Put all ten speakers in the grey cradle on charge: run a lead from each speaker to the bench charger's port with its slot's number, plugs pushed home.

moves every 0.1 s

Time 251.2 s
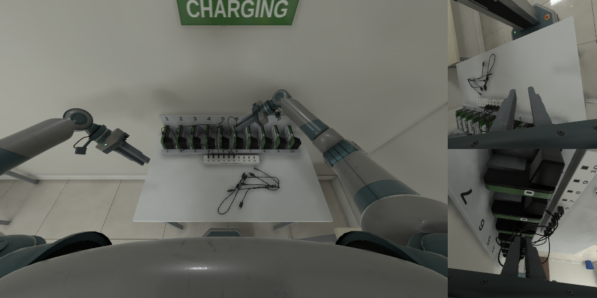C556 R515660392429570499501499400011e600610316 L411649330555582486417555499027e339578263 E500556

R501532499
R501522499
R501513499
hold
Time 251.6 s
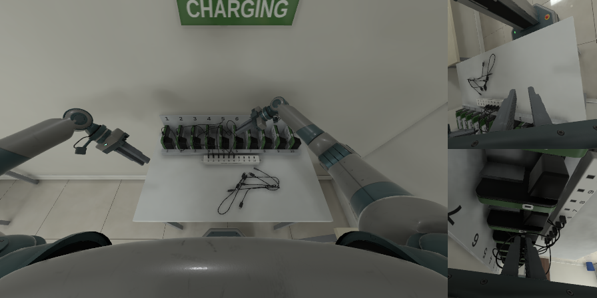C556 R515668392429571499501500400011e598613315 L411649330555582486417555499027e339578263 E500556

R501502499
hold
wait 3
R500500499501500500500
R499502500
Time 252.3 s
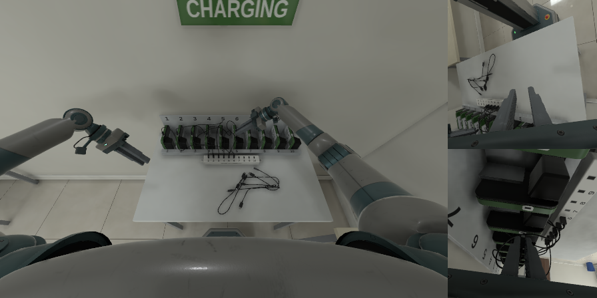C556 R515668392429571499501500400011e597614315 L411649330555582486417555499027e340578263 E500556

R499504500
R500505499
R501505499
R501505499
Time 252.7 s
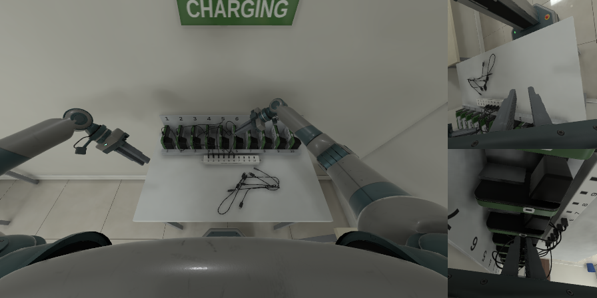C556 R514670393429571500501501400011e597614315 L411649330555582486417555499027e340578263 E500556

R501506499
R501507498
R501508498
R501509498
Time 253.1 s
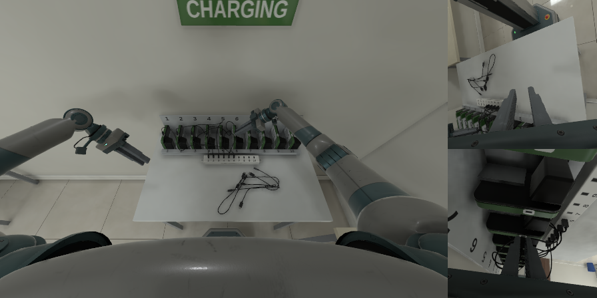C556 R514671393429570500501501400011e596615315 L411649331555582486417555499027e340578264 E500556

hold
R501508498
hold
hold
R501502499
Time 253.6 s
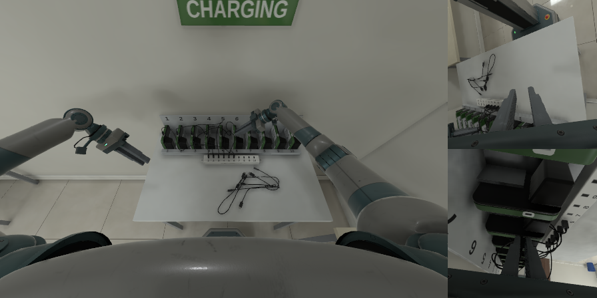C556 R515672393429570500501501400011e596615315 L411649331555582486417555499027e340578264 E500556

R501499499500500500513
hold
hold
hold
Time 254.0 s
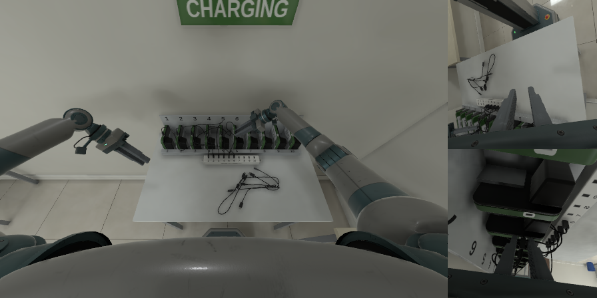C556 R515672393429570500501501400024e596615314 L411649330555582486417555499027e340578263 E500556

R502497498
R504495498
R509492498
R517483499
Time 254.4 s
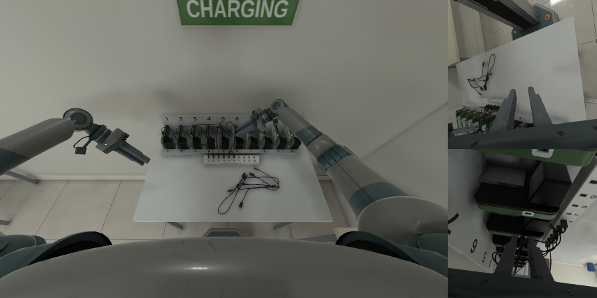C556 R516670393429570500501501400024e597615314 L411648330555582486417555499027e340578263 E500556

R525475498
R532467497497503500500
R535465493494507500500e530484495
R531468488488513501500e531486491
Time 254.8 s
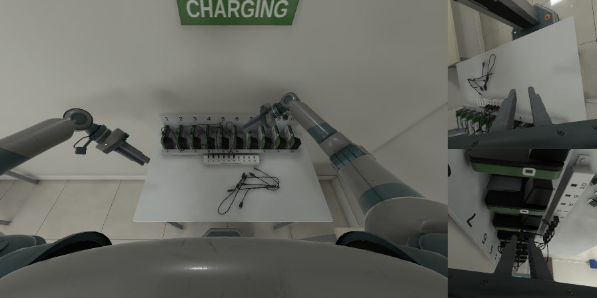C556 R525661392429570501497498400024e606611312 L411649330555582486417555499027e339578263 E500556

R524475482482517501500
R515485475477522502500
R508492470475525502500
R503499467473526502500
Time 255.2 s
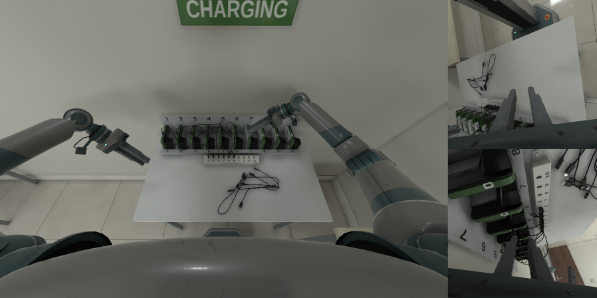C556 R531655385429570501473474407024e616609306 L411649330555582486417555499027e339578263 E500556

R501502466473527502503
R499505465472527502500
R498506465472527502500
R497508466472527502500
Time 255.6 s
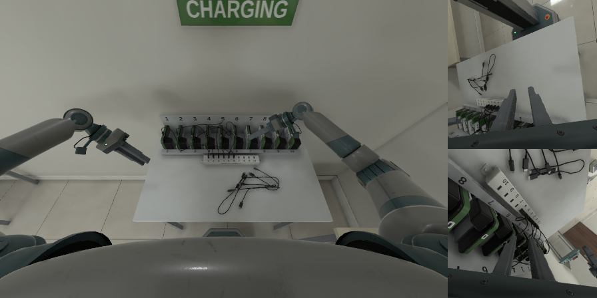C556 R531657372428569502445444438027e623611298 L411649330555582486417555499027e339578263 E500556

R497509467473527502500
R496510467472527502500
R496510467472526503500
R495511467472526503500
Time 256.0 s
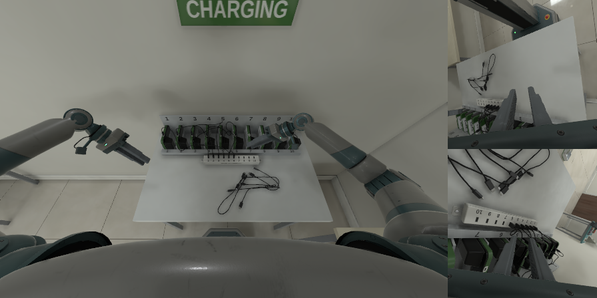C556 R530661361427569503432429480027e627614290 L411649331555582486417555499027e339578263 E500556

R495512467473526503500
R495513468473527502500
R496513468472527502500e509504481
R495514469472527502500e508504482
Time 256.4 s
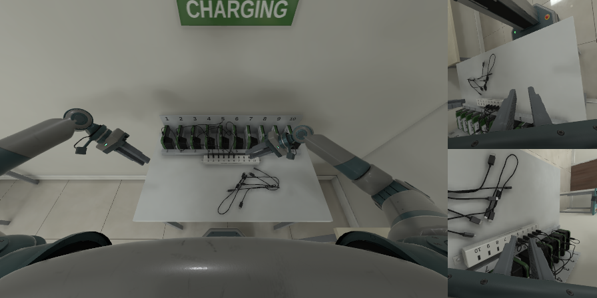C556 R528665352427568504433428520027e631616283 L411649331555582486417555499027e339578263 E500556

R495515469472527503500
R495516469472526503500
R495516470472526503500
R495517471472526503500
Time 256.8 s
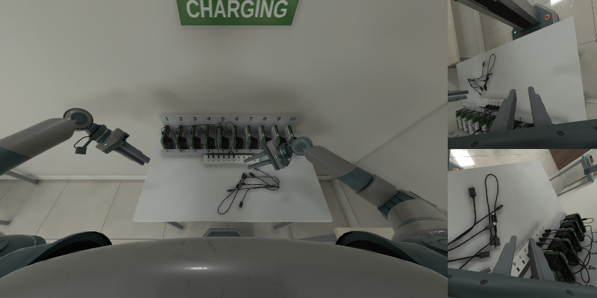C556 R526671340427568504452444567027e633618276 L411648331555582486417555499027e339578264 E500556

R495518471472527503500
R495520473472527503500
R495522474472526503500
R496524478473525503500
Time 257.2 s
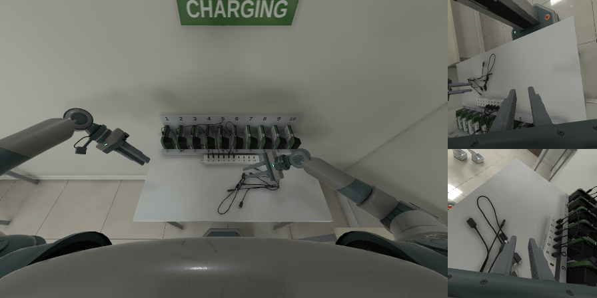C556 R524678331426567505479470593027e633621268 L411648331555582486417555499027e339578264 E500556

R496526481475523502500
R498525486480520502500
R498524490484515502500
R500519494490509501500
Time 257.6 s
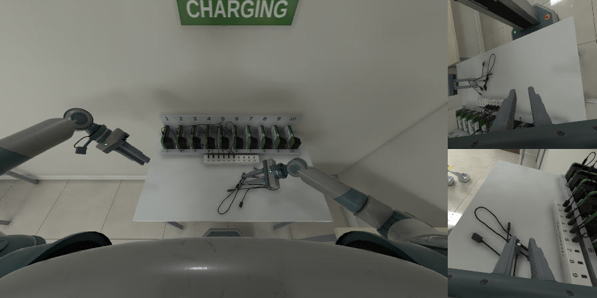C556 R523687327426567505501494600027e631625262 L411648331555582486417555499027e339578264 E500556

R500513497495505500500
hold
hold
hold
hold
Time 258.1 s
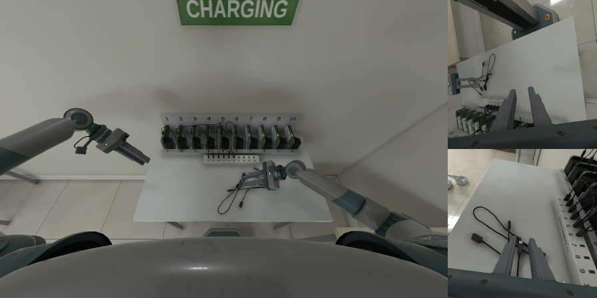C556 R524690326426567506504496600027e630627261 L411648331555582486417555499027e339578264 E500556

R500503499500500499496
R500508499499500497494
R499513498498500496500
R500516499498500496500
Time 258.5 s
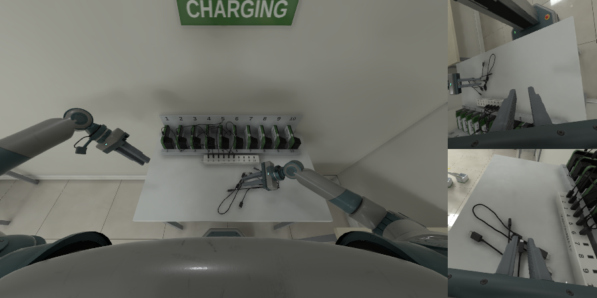C556 R523693326428569505504498600021e629628262 L411648331555582486417555499027e339578264 E500556

R500516499
R501514499
R501510498
R501506498
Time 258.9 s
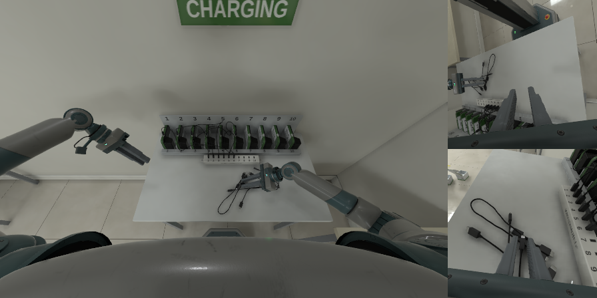C556 R523697326429571504504498600021e627629262 L411648331555582486417555499027e339578264 E500556

R500503499
hold
hold
R501499499500500500479
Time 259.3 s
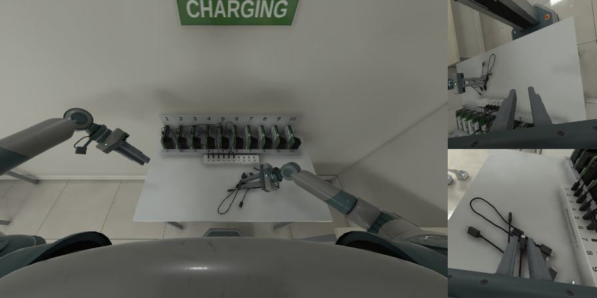C556 R523698326429571504504498600021e627630262 L411648331555582486417555499027e339578264 E500556

R501499499
hold
hold
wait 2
R500496499
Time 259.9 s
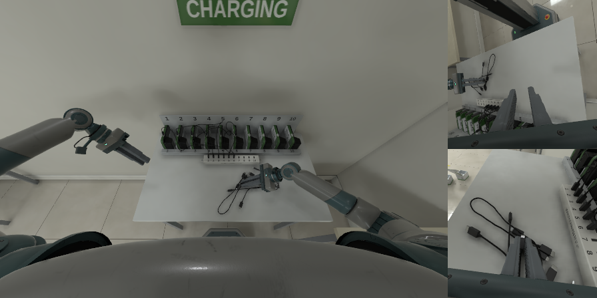C556 R523698326429571504504498600011e627630262 L411648331555582486417555499027e339578264 E500556

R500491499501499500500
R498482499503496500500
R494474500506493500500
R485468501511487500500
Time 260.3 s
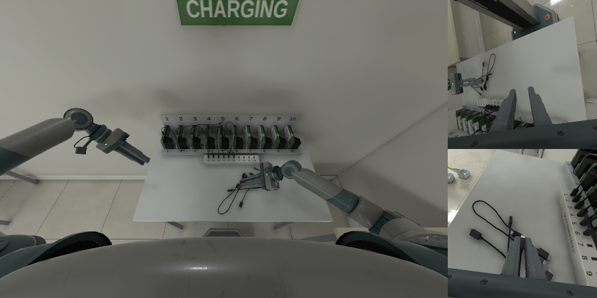C556 R522693326429571504500495600011e628628264 L411648331555582486417555499027e339578264 E500556

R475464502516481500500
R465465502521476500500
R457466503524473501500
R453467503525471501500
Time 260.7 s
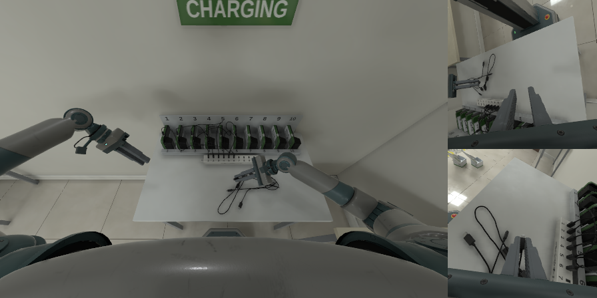C556 R511682327429570501475473593011e625628271 L411649331555582486417555499027e339578264 E500556

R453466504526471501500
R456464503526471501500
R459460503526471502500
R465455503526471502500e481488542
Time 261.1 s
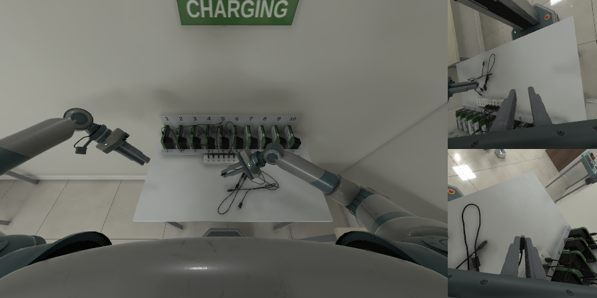C556 R496669328428569498447447566011e616628284 L411649331555582486417555499027e340578264 E500556

R470451502526471502500
R476448501526471503500
R479445500526471503500
R484444500527471504500
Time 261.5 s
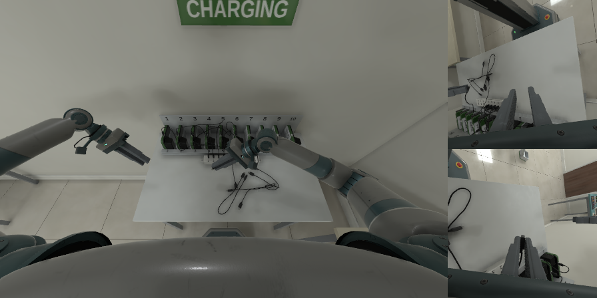C556 R486652329427568494433430525011e611622298 L411649331555582486417555499027e340578263 E500556

R487442500527471504500
R490442500526471504500
R491441500526472504500
R493441499526472505500
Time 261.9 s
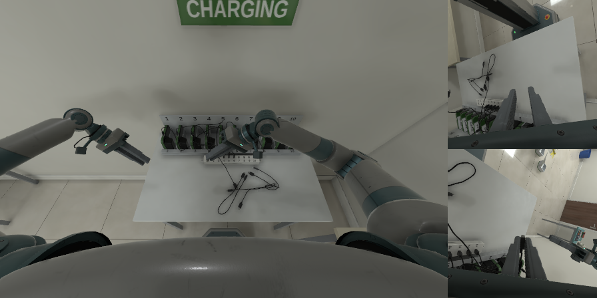C556 R481632329426567490436426478011e608612310 L411649331555582486417555499027e340578263 E500556

R495441499527472505500
R497441499527472506500
R498441499527472506500
R498441499527472506500
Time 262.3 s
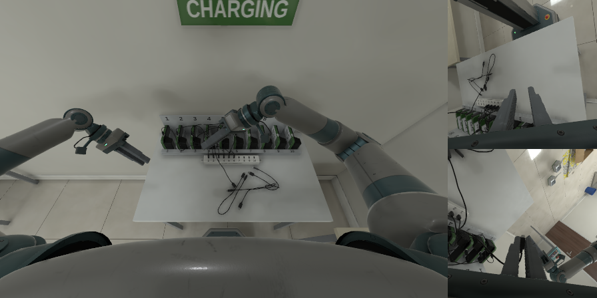C556 R480612329426566487455437437011e606601320 L411649330555582486417555499027e340578263 E500556

R499440499527472507500
R499440499527472507500
R500441498527472507500
R500441498527473507500
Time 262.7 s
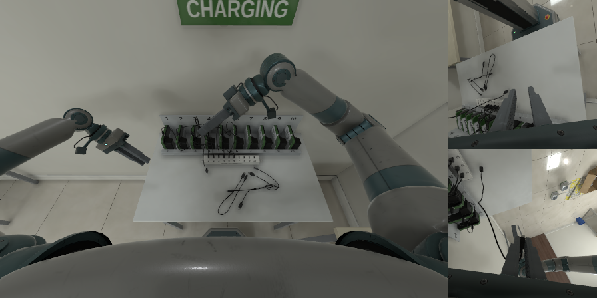C556 R479594329425565484482457412011e603589327 L411649330555582486417555499027e340578263 E500556

R500441498527473508500
R501446499525475508500
R501452498522478507500
R501464499516484505500
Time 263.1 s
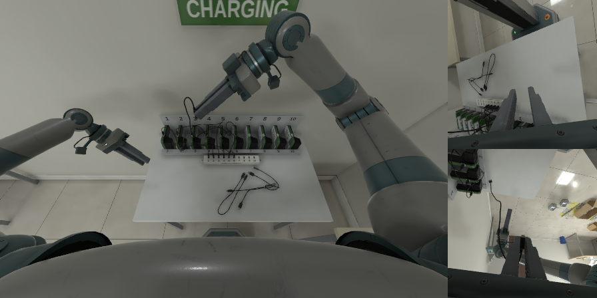C556 R479573329425563480518489402011e598578333 L411649330555582486417555499027e340578263 E500556

R501475498511489504500
R501486498
hold
hold
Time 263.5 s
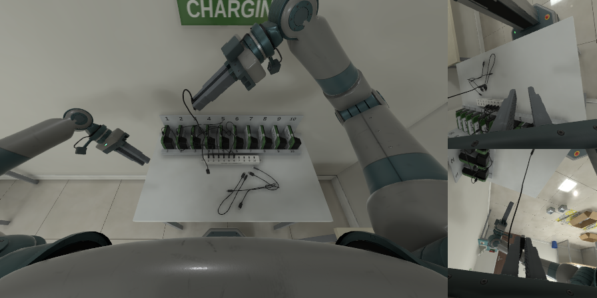C556 R479567329425563479527500404011e597575335 L411649330555582486417555499027e340578263 E500556

R502499499501500500500
hold
hold
hold
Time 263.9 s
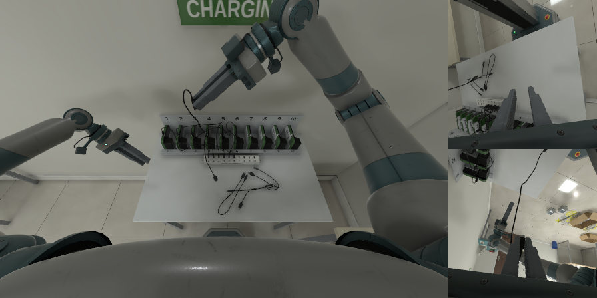C556 R479566329425563479527500404011e597575335 L411649330555582486417555499027e340578263 E500556

hold
hold
hold
R501499498
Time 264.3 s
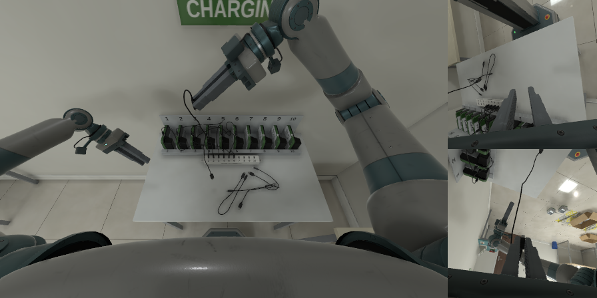C556 R479567329425563479527500404011e597575335 L411649330555582486417555499027e340578263 E500556

hold
hold
hold
hold
